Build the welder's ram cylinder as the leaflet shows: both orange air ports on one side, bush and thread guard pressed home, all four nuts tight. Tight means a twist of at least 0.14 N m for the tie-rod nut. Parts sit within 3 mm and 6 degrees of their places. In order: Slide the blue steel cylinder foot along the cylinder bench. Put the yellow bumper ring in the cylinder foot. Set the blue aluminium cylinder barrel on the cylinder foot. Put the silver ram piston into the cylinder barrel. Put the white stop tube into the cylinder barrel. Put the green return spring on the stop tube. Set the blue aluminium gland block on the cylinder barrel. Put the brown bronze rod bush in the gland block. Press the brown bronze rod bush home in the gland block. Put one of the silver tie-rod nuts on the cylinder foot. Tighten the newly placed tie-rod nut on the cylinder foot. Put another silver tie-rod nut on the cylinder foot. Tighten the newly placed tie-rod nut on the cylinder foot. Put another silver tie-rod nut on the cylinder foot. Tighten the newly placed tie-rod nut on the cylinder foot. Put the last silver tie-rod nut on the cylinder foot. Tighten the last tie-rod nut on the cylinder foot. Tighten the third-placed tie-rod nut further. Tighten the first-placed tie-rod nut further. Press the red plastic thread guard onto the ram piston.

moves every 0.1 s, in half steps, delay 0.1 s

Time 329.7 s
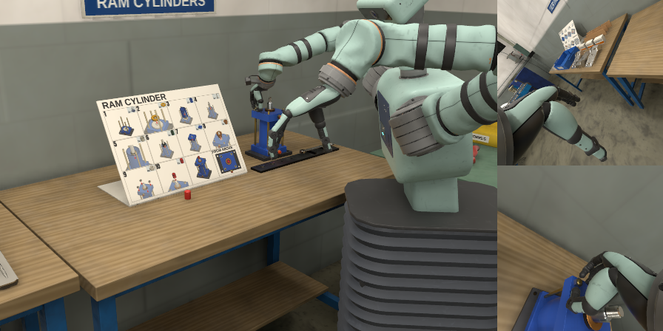C519 R507605694500600500469500595011t514522590i514556591m505536562e584540694 L523567463500600500596500527081t513510603i518411604m503410605e618527451

hold
hold
hold
R500496498
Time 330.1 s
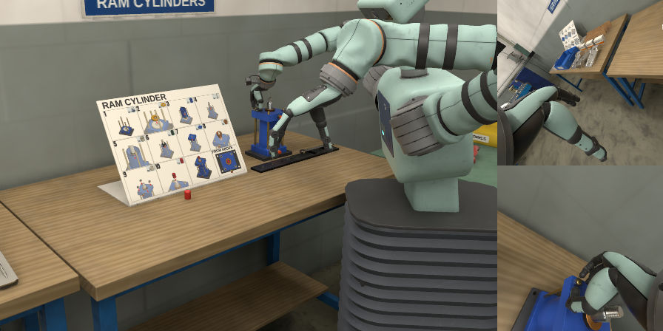C519 R507605694500600500469500595011t514522590i514556591m505536562e583540694 L523567463500600500596500527081t513510603i518411604m503410605e618527451

hold
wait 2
Rt500505500i500495500
R502498500500502500500
hold
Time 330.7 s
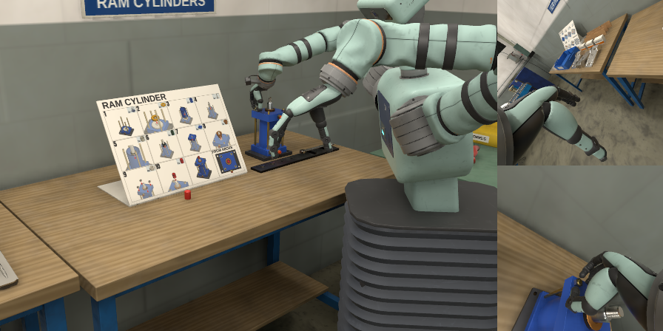C519 R507605694500600500469500595009t515524590i515555592m505536562e583539694 L523567463500600500596500527081t513510603i518411604m503410605e618527451

R502496500500506500500i500496500
R502498500500532500500t500499499i500498499
R504498499500560500500t501505497i502493496m500500498
R502498498500576500500t502513493i503488492m500500497
